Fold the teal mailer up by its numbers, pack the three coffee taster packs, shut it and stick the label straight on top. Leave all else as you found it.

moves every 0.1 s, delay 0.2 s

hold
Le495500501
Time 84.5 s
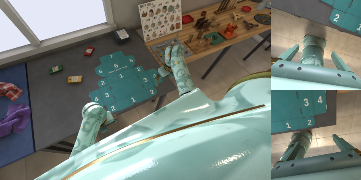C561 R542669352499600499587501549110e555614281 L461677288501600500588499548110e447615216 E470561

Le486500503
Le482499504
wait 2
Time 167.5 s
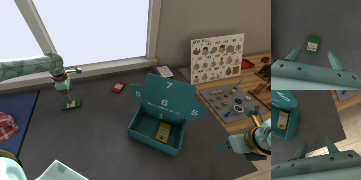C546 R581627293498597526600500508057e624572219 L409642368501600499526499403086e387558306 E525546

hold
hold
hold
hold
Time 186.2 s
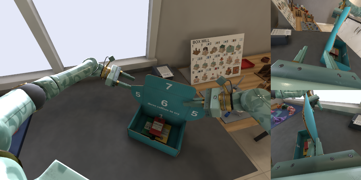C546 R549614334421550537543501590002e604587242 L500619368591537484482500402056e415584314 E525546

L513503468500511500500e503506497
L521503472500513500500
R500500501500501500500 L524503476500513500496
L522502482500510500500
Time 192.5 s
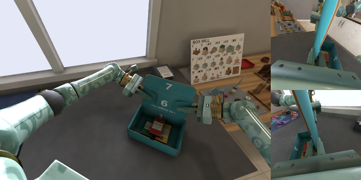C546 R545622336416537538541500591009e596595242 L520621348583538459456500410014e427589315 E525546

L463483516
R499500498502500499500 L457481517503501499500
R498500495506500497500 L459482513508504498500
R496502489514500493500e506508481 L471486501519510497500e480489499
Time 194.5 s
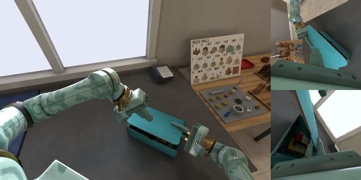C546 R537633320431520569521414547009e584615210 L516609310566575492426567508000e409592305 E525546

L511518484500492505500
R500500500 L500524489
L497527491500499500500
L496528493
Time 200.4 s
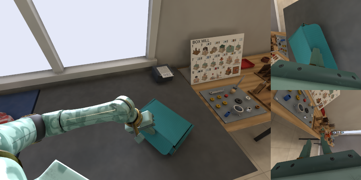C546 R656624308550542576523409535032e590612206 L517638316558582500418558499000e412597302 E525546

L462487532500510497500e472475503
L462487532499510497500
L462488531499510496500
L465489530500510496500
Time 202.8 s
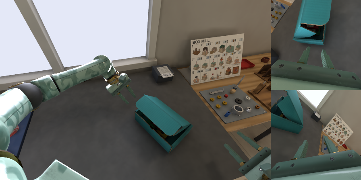C546 R582625300473527592555426538055e587609177 L496633356554581478428531438050e415581316 E525546

R448511514501496504500e471517515 L525527509495498507500
R453513517e467517518 L527530507497501508500
R471508512e478510512 L518519503
Re493503504 L506506501
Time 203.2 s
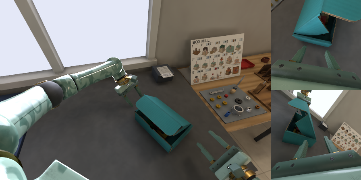C546 R560630305465522591558429539055e575616183 L506644359546584472428517433064e434583320 E525546

R499500499
hold
hold
hold
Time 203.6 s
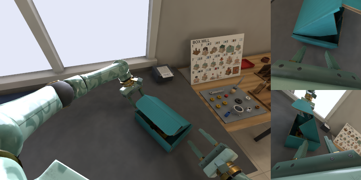C546 R557630306465522591558429540055e573617184 L507646360545585473427517433064e436584321 E525546

L500499499
hold
R499499501 L501500499
R491499511 L504502495
R482500521500499500500 L507503491
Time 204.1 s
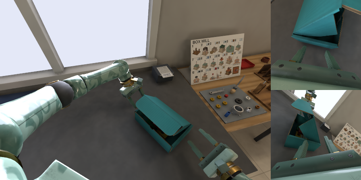C546 R557630306465522591558429540055e573617184 L507646359545585473427517433064e436584320 E525546

R478502523498498499500 L505503493
R479502520497496497491e485506525 L502502497
R483500517
R488499515498499499491
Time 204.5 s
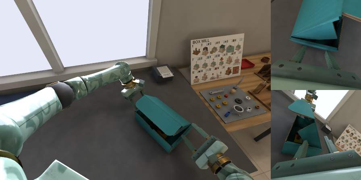C546 R550631315463524590556429542051e567620194 L509647357545585473427517433064e436585320 E525546

R491497514
R494495513500500500488
R495495511
R497496509500500500488
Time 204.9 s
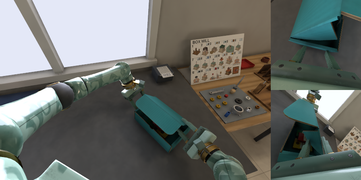C546 R545630322461526588554429545026e564621201 L509647357545585473427517434064e436585320 E525546

R497498505
R498499502
hold
hold
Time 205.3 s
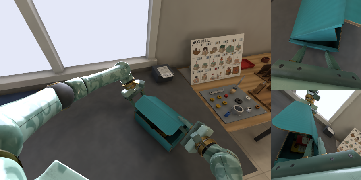C546 R544629325461526588554429545014e563621204 L509647357545585473427517434064e436585320 E525546

R500499500500500500493
hold
hold
hold
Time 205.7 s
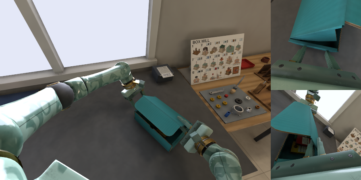C546 R544629325461527588553429545009e563621204 L509647357545585473427517434064e436585320 E525546

R499500500501500501497 L493486506500499500500
R499501500501499501500 L486473512501499499492
R498502498501496500500 L480468507504502495500
R497502496502493499500 L479469496507506491482
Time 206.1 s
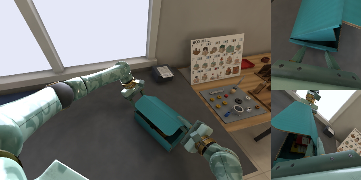C546 R543629325461527588553428545008e564621204 L507643359545585473428517433064e433583321 E525546

R496503494503489499500 L480469486511509488500
R496503493504487498500e527494504 L482468479513511486489
R497504493504486498500e523494505 L485468475514512486500
R497504493503486498500 L489470472515512487489
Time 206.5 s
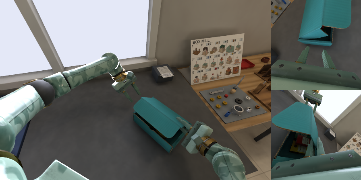C546 R542629324453525585546425548008e571620205 L500631357553582478426533441044e419581318 E525546

R498504492503486497500 L494473468515512488500
R499504492504486497500 L497477465516512489489
R499504492504486498500 L501481462517513489500
R499504492503486498500 L506486460517513490489
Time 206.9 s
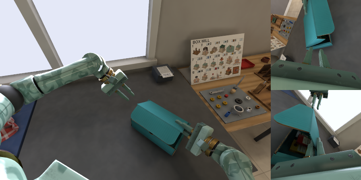C546 R541631321438522575532420551008e579617207 L495618345565575486426558464022e401578309 E525546

R500504492504486498500 L512491457517512491500
R501504493504487499500 L514494458516511492500
R501502496502492499500 L509496473510507495500
R500501499 L503498491
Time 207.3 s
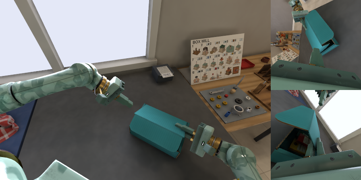C546 R541632317424520562519416551008e583615211 L497612328574567492433574495000e391577301 E525546

hold
hold
L500500500500500500500
hold
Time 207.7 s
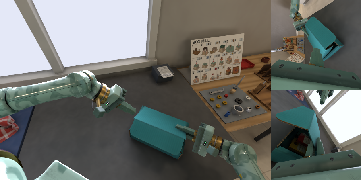C546 R541632316420519557515415550008e584615213 L499611321576564493436577505000e389577299 E525546

hold
L521500488500508502500
L542501474500513504500
L548504467501506508500
L544508463501494511500
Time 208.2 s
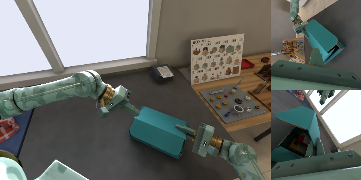C546 R541632316420519557515415550008e584615213 L508611316573566486435575512000e398583304 E525546

L541511461501485513500
L537514462501481513500
L524520472501485509500
L510527483501491505500
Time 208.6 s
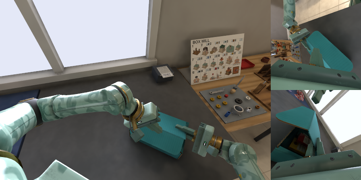C546 R541633316420519556515415550008e584615213 L525616299561579498421561501000e423595309 E525546

L502529493e504517483
L502527501
L504522508
L505517513
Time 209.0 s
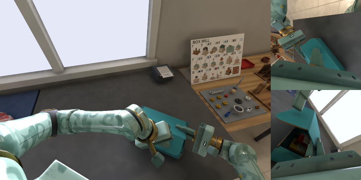C546 R541632316420519556515415550008e584615213 L529628295557582504418558495000e428602304 E525546

L507512516
L507508517
L505503512
hold
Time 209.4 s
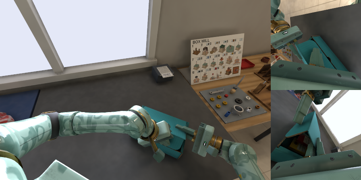C546 R541633316420520557515415550008e584615213 L532634301558582503418558495000e429602304 E525546

hold
R499500498
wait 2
R499503497503499499500 L500502501
R498505496506499497500 L500504500
R498507495508499496500 L499504499
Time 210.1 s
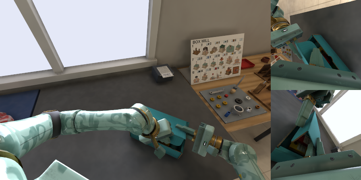C546 R541633317420520557515415550008e584615213 L532634302557582503418558495000e429602304 E525546

R497508495508499496500 L498502498
R497509495508499495500 L497500495
R498509495507499495500 L495495494
R498507496505499497500 L490483496
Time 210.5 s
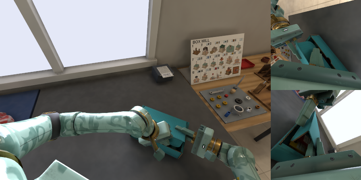C546 R540635316421516559510408539008e580617211 L531637301557582503418557495000e428603303 E525546

L486473502
R499502499 L487475518
L490485533
L492499531
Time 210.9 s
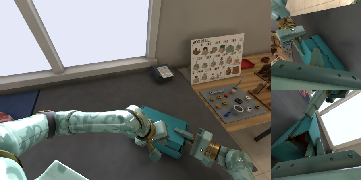C546 R540637315422515560507406532008e578617210 L527629301558582504418558495000e424598306 E525546

L494510520
R500502499500500499500 L496509509
hold
L500500500
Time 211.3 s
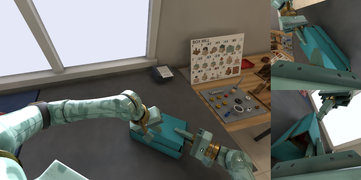C546 R540637315422515560507406532008e578617210 L524629311558582503418558495000e420595308 E525546

hold
hold
R500499500499499499510 L499501499
R500497500 L499502499
hold
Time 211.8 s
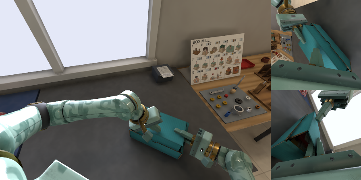C546 R540637315422515560507405532008e578617210 L524630312558582504418558495000e420595308 E525546

R503498498
R516496488
R530493478
R537491473
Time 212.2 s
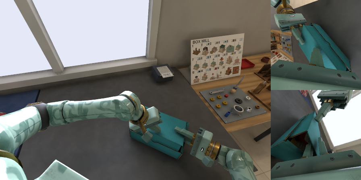C546 R540636314421516560505406533018e579617210 L523630312558582504419558495000e420595307 E525546

R536490473500500501507 L499502500
R531485483 L499506500e500504495
R526479493500500500504 L498511500
R520479500 L497515499
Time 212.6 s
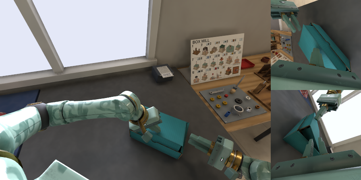C546 R556632303422516560506406533025e589613199 L523631312558582504419558495000e419596307 E525546

R513483504500500500503 L497518499
R509484505 L497519499
R508486504 L498517499
R505492502 L499511499
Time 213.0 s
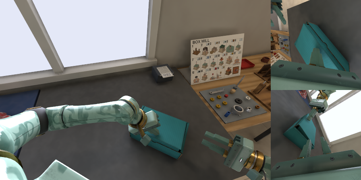C546 R564624303422516560506406533031e594610199 L522638312558582504419558495000e418599304 E525546

hold
hold
hold
R523500504499510497500 L502485500500502500500
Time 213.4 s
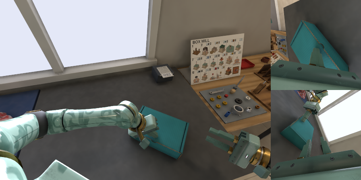C546 R566621304422516560506406533031e596609200 L522642312558582504419558495000e418599303 E525546

R547501507497521494500 L507471500500504500500
R556501507496525493500 L515474501500510500500
R556501507496525493500e509492483 L522485500499516499500
R557501508496525493500e510491486 L526492501498520498500
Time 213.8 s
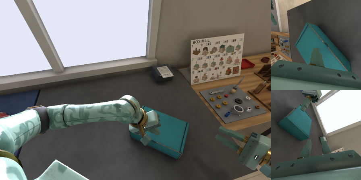C546 R579622306436522573507407535031e597608196 L524634312558582501418558499000e419597305 E525546

R557501508496525493500 L528494501499522498500
R556500508497526493500 L528494500499522498500e534496511
R556500508496526493500 L528495500499522498500e537496509
R557500508496526493500 L528496501499522498500e540494508
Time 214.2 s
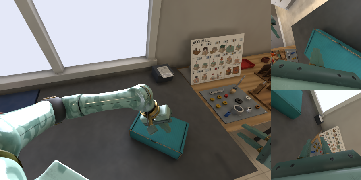C546 R606623309474534591512408537031e601604190 L537631312556580479424560526000e434594313 E525546

R557501508496526493500e490510513 L528496501500522499500
R557501507496526493500e481517522 L528495500500523499500
R557501507496526492500e476519531 L528495500499523498500
R557501507496526492500e475517539 L527495501499522498500
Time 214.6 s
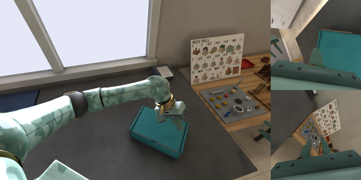C546 R631623313512540591517409538031e599607195 L550629312548578460439562549000e453590316 E525546

R553502506496525493500 L525495501500520498500
R532501504497516496500 L516497501500512499500
R510500501 L505499500500504500500
hold
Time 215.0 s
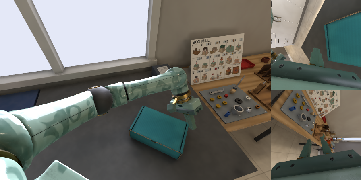C546 R651624315542542580520409537031e591611210 L560627312536577447456564563000e472584314 E525546

hold
R500500500
hold
hold
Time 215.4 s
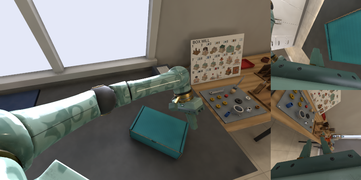C546 R651624315543542579520409537031e591612210 L560627312536577447457564563000e472584314 E525546

B500499506
B501497516
B502496528
B502494539
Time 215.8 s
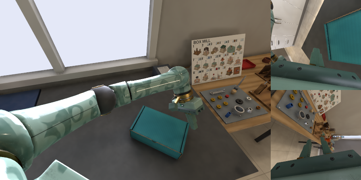C546 R651624316543542579520409537031e590612210 L560627312536577447457564563000e473584315 E525546

B502493550
B503491558
B504490565
B504489571
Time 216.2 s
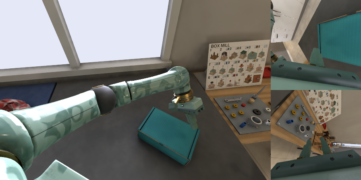C546 R651624316543542579520409537031e591612211 L560627312536577447457564563000e472584315 E525546

R500500500 B505489575
B505489577
B505489577
B504489576
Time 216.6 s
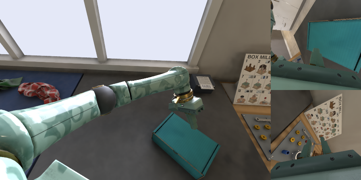C546 R651624316543542579520409537031e591612210 L560627312536577447457564563000e472584314 E525546

B504489573
B504490567
B504491560
B503492551
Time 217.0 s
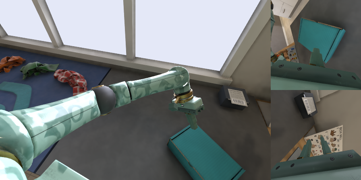C546 R651624316544542579520409537031e590612208 L560627312536577447457564563000e474584315 E525546

B502494542
L500499499 B502496532
B501497521
hold
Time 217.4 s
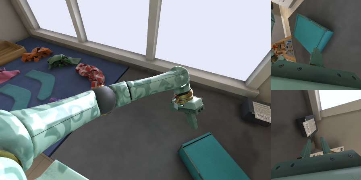C546 R651624316544542579520409537031e591612211 L560627312536577447457564563000e472584315 E525546

hold
hold
hold
hold
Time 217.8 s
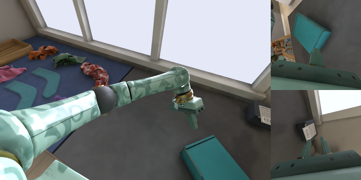C546 R651624316544542579520409537031e590612211 L560627312536577447457564563000e472584315 E525546

E494500
E474501
E442501
E408501
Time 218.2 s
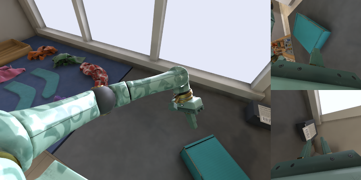C546 R650624318542542580520409538031e591612212 L559627313537577448456564563000e471584314 E524546

E380501
E365501
E363500
E376500
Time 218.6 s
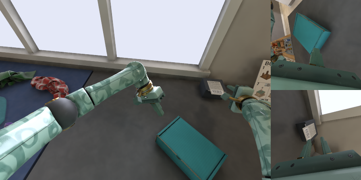C546 R604624369508542590504409542031e590611249 L521627330554577466435564541000e440583297 E501546

E402500
E438500
hold
hold
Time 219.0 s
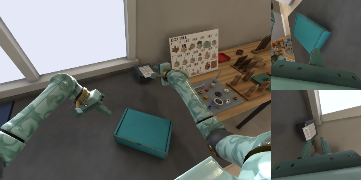C546 R516624404461542581481409538031e566611293 L466627327564577499423564501000e413583257 E470546

hold
hold
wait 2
R498517503509500505500
R496535506518500510500
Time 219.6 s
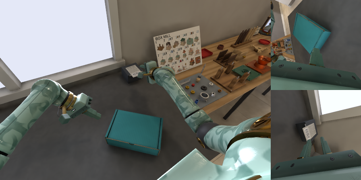C546 R508624404457542580480409537031e563611296 L461627326564577501423564498000e412583254 E468546

R496540506519500510500
R496535508517500509500
R495524511512500506500
R493514514506500503500
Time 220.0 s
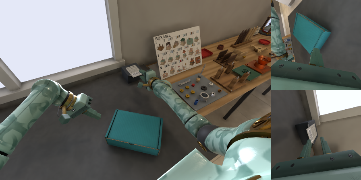C546 R507637407454518587492402516031e562611297 L461627326564577501423564498000e411583254 E468546

R492505515
R493501514500500500469
R496500508500500500500
hold
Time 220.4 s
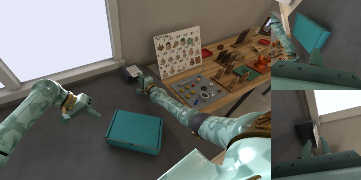C546 R504643413453509588496400508031e557607304 L461627326564577501423564498000e412583254 E468546

R500500500
hold
hold
R501495498
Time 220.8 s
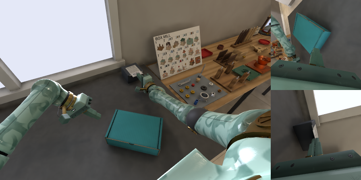C546 R503643415453508588496400507000e555605307 L461627326564577501423564498000e412583254 E468546

R503488494
R507482487499500499500
R510478481498500499500
R511479475499498499500
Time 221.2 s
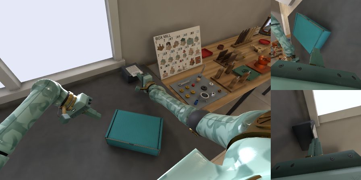C546 R504640413453509588496400508000e560608302 L462627326564577501423564498000e412583254 E468546

R510482471499496499500
R507486463499492499500
R504491454500489499500
R503495447500486500500
